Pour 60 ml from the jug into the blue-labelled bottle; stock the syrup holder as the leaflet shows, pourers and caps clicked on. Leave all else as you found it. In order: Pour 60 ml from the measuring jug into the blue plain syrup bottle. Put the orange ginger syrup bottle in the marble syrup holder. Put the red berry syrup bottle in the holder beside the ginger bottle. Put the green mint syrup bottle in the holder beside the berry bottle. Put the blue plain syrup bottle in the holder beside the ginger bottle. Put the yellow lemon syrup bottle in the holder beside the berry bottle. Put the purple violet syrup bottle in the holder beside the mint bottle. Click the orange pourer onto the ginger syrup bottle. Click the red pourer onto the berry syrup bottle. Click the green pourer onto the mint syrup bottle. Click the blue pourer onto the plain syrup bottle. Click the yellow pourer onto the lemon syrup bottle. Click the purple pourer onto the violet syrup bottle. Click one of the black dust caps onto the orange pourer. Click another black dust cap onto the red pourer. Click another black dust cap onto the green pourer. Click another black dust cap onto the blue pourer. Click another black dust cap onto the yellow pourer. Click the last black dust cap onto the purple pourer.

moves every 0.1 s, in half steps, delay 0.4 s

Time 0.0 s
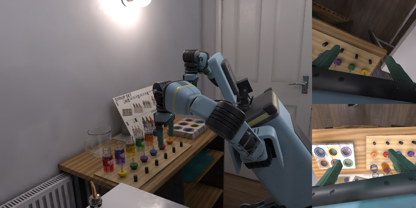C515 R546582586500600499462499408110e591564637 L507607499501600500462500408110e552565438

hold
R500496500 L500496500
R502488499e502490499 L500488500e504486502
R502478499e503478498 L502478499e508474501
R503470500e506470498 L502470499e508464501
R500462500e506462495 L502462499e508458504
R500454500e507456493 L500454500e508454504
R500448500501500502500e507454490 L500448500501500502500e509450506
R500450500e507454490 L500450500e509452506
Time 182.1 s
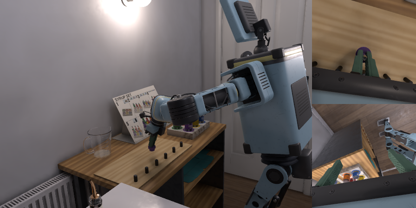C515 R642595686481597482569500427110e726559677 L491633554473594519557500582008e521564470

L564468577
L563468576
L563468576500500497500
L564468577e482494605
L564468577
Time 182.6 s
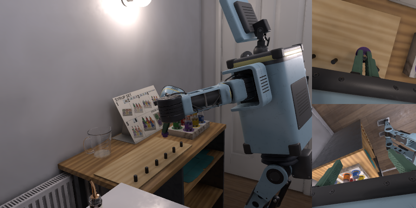C515 R642595686481597483569500427110e726559677 L508624575472594519557500582008e512567488

L564468577
L566472578
L564474577
L561480574
L558488569
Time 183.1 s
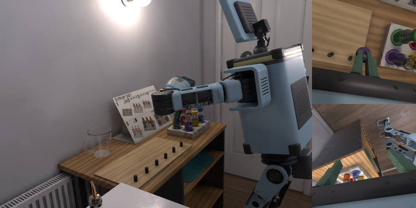C515 R642595686481597483569500427110e726559677 L525615595473595518556500583008e506567516

L541502549
L525514531
L509512513
hold
hold
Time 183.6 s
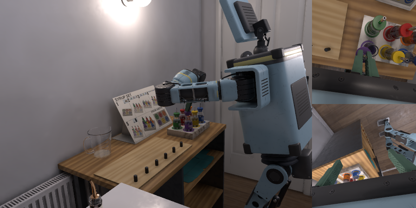C515 R642595686481597482569500427110e726559677 L543609615473595518556500583008e511566545

hold
L500502500
L497504502
L492506503
L491506504
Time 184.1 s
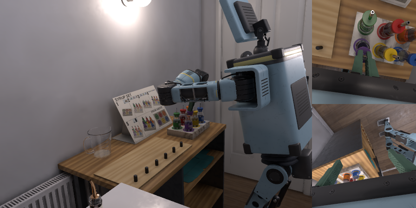C515 R642595686481597482569500427110e726559677 L546610620473594519556500583008e513567549

L491506504
L492506506
L494506505
L497508502
L498510501
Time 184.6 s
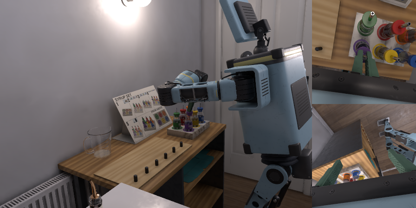C515 R642595686481597482569500427110e726559677 L545612620473594519557500582008e513568549

L500512500
L500510500
L500510500
L500512500
L500512500
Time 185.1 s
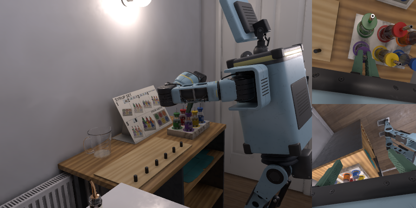C515 R642595686481597482569500427110e726559677 L543614621473594519557500582008e513569549

L499512498
L500514497
L500518497
L502522499
L498500501500500500500
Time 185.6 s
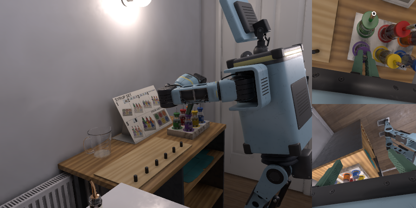C515 R642595686481597482569500427110e726559677 L543616621473594519556500583008e513570549

L499500498499500498500
hold
hold
hold
hold
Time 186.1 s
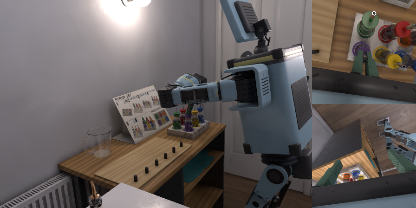C515 R643595685481597482569500427110e726559677 L543617621472594519556500583008e513570549

L502502499499500498518
hold
hold
hold
hold
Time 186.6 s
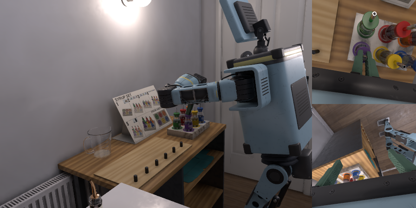C515 R642595686481597482569500427110e726559677 L543617621472594519556500583008e513570549

hold
L500472500
L498444497500500500510
L493436480
L485450456
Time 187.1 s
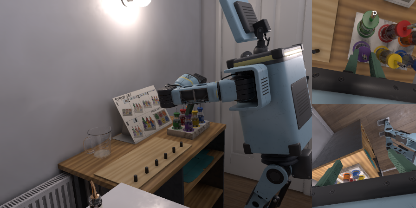C515 R642595686481597482569500427110e726559677 L543617621473594518556500583026e513570549

L477490430
L469530414
L467556408
L470560411
L472564414
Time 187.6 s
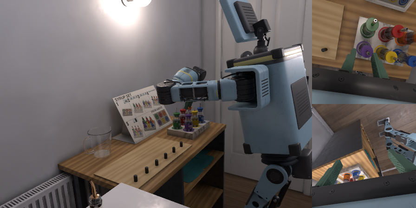C515 R643595686481597482569500427110e726559677 L542605616473594519557500582036e511564545

L474568417
L476572426
L480574438
L486564461
L494548482
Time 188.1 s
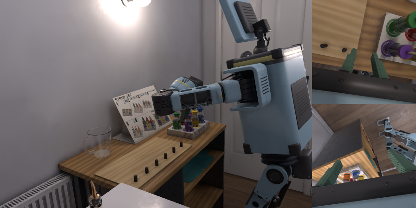C515 R642595686481597482569500427110e726559677 L534616595473594519557500582036e507571517

L499526496
hold
hold
hold
L498516501
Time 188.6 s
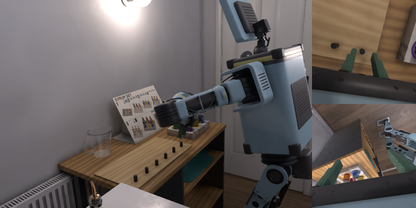C515 R642595685481597482569500427110e726559677 L529635579473595519557500582036e510577499

L496532501
L497540500
L497540500e504510505
L498534501500498500500
L498524501
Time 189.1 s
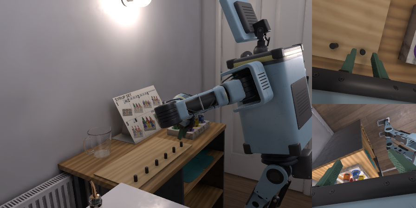C515 R642595686481597482569500427110e726559677 L529638579473595518556500583036e510578499

L500514500
hold
hold
L500500500500500500464
hold
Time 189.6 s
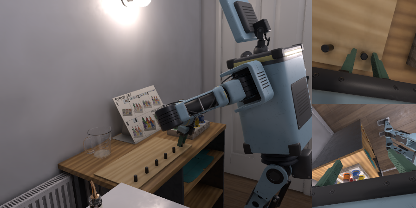C515 R642595686481597482569500427110e726559677 L528647579473595518556500583036e511581500

hold
hold
hold
hold
L500472500
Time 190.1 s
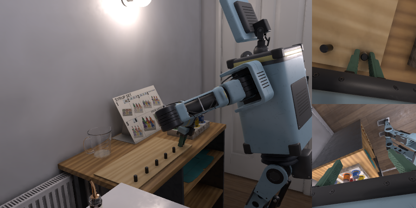C515 R642595686481597482569500427110e726559677 L528648579473595518556500583016e511581500

L500444500
L501420504
L503408510
L505402521
L508404531
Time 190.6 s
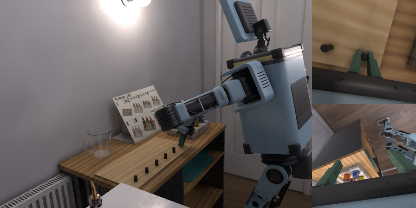C515 R642595686481597482569500427110e726559677 L528646579473595518556500583015e511580500

L513410548
L515420561
L518434576e492466595
L521446586
L523460592500502500500
